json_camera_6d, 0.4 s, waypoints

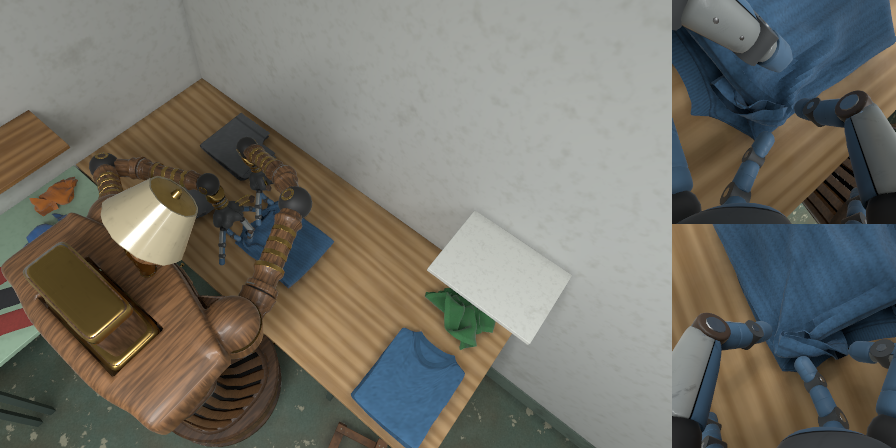R -249 -94 1937, 33 70 63, -86 -5 50, 44, tips 0 -32 179, 146 0 157, 0 32 179, -146 0 157. L -372 56 1847, 33 71 62, 86 4 -51, 40, tips 0 30 179, 145 0 158, 0 -30 179, -146 0 158. Base. Camera 2520, 6 -49 -87
{"right": {"position": [-0.249, -0.094, 1.937], "rotation": [-0.386, 0.708, -0.592, -0.862, -0.049, 0.504], "gripper": 0.044, "thumb": [0.000, -0.032, 0.179], "index": [0.146, 0.000, 0.157], "middle": [0.000, 0.032, 0.179], "ring": [-0.146, 0.000, 0.157]}, "left": {"position": [-0.372, 0.056, 1.847], "rotation": [0.392, -0.700, 0.597, 0.858, 0.043, -0.513], "gripper": 0.040, "thumb": [0.000, 0.030, 0.179], "index": [0.145, 0.000, 0.158], "middle": [0.000, -0.030, 0.179], "ring": [-0.146, 0.000, 0.158]}, "base": [0.000, 0.000, 0.000]}

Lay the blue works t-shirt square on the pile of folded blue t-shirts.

{"right": {"position": [-0.244, -0.100, 1.912], "rotation": [-0.374, 0.772, -0.514, -0.927, -0.296, 0.229], "gripper": 0.044, "thumb": [0.000, -0.032, 0.179], "index": [0.145, 0.000, 0.158], "middle": [0.000, 0.032, 0.180], "ring": [-0.146, 0.000, 0.158]}, "left": {"position": [-0.365, 0.050, 1.822], "rotation": [0.377, -0.771, 0.513, 0.926, 0.301, -0.229], "gripper": 0.041, "thumb": [0.000, 0.030, 0.179], "index": [0.145, 0.000, 0.158], "middle": [0.000, -0.031, 0.179], "ring": [-0.146, 0.000, 0.158]}, "base": [0.000, 0.000, 0.000]}
